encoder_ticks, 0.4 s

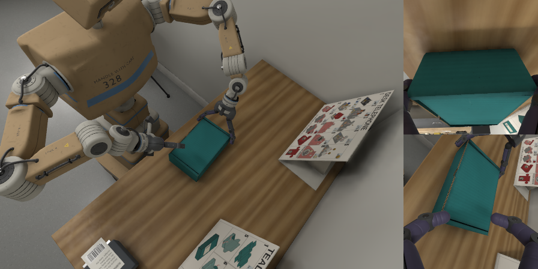R joints 99 47 -81 120 -55 -2 142, 437 -104 989, 36 62 -70, 79 20 58, 55, tips 0 -36 135, 0 35 136. L joints 111 16 -125 75 -36 37 -18, 495 89 890, 0 -47 -88, 100 -3 1, 126, tips 0 90 136, 0 -86 138. Torso joints 427. Base. Camera 673 -370 1755, -21 42 -88, 80 59 8
3175,2578,1121,3415,1418,2026,3664,55,0,-36,135,0,35,136,3314,2230,623,2897,1643,2464,1848,126,0,90,136,0,-86,138,427,0,0,2048

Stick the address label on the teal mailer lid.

3329,2582,1092,3495,1271,1968,3564,56,0,-37,135,0,36,136,3305,2227,620,2889,1645,2468,1845,126,0,83,140,0,-75,144,427,0,0,2048
